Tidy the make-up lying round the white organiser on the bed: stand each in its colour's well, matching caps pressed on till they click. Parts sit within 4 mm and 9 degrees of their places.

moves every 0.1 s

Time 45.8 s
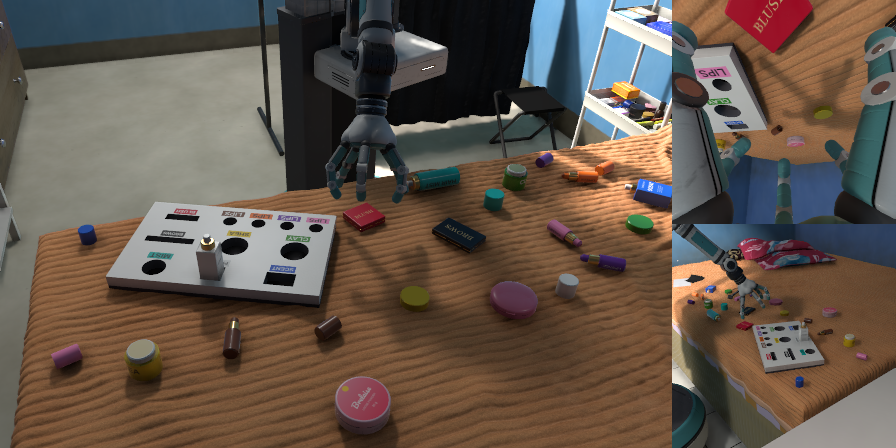C536 R517658491494585448547457423142t500381627i610464630m538553647r469543647l449484647e523539601

R522506529512476511500
R522505529512475510500
R521506531512475509500
R521505532512474509500
R520505532512474508500
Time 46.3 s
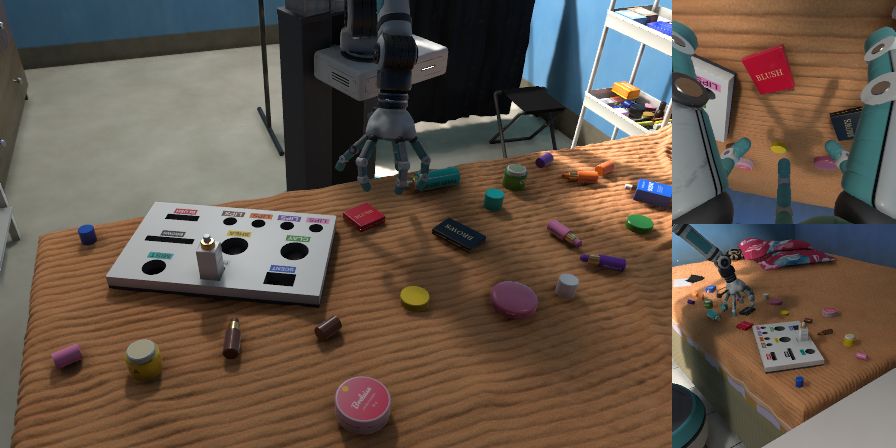C536 R529662508497594466584485449142t500381627i610464630m538553647r469543647l449484647e526537606

R520504532512474506500
R520504533512473505500
R518505534512473504500
R518505534511473503500
R517505534511473502500
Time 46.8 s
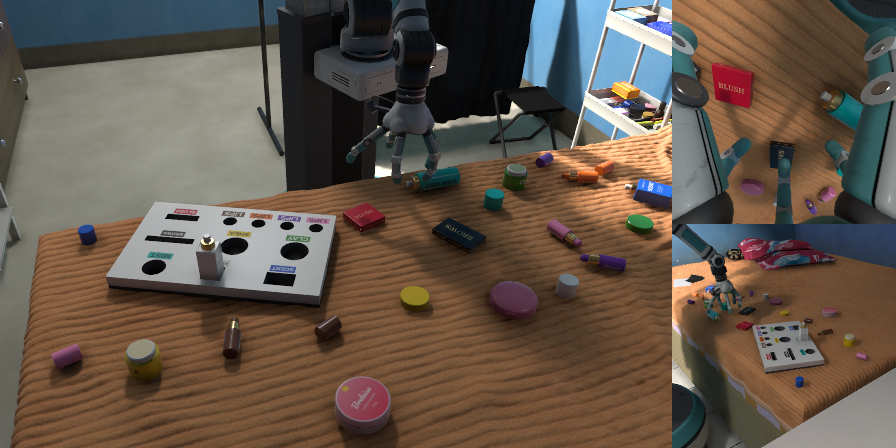C536 R540665526499599487600500496142t500381627i610464630m538553647r469543647l449484647e529535610

R515506531510476502500
R512506527508479501500
R508507520506485500500
R504507512504492500500
R501505505502496500500
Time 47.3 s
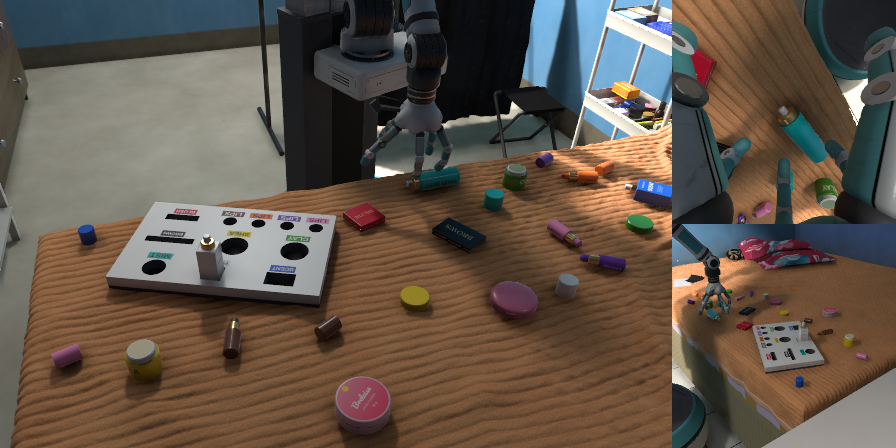C536 R546668539499600499596501528142t500381627i610464630m538553647r469543647l449484647e531535611

hold
hold
hold
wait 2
R499500500
hold
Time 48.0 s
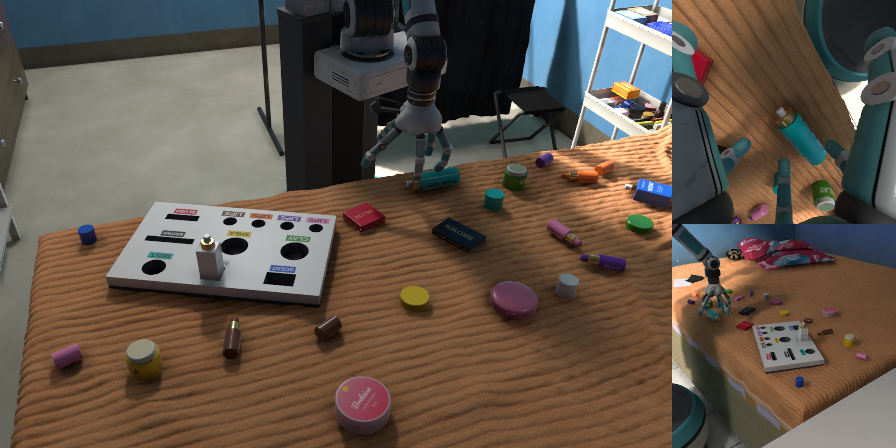C536 R546669540499600500595501531142t500381627i610464630m538553647r469543647l449484647e531535610

R499500500
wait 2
Rm497495500r496505500l493497500
Rl484495500
Rm497496500r497504500l482494499
Rl482494498
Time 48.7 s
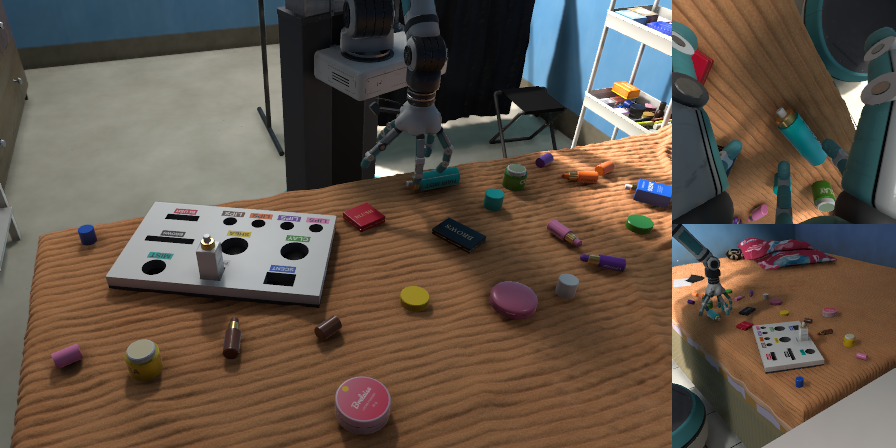C536 R546669540499600500595501531143t500381627i610464630m535548647r466548647l434479647e531535610

Rl482494496
Rl482494495
Rl482494494
Rl483494493
Rl486495494
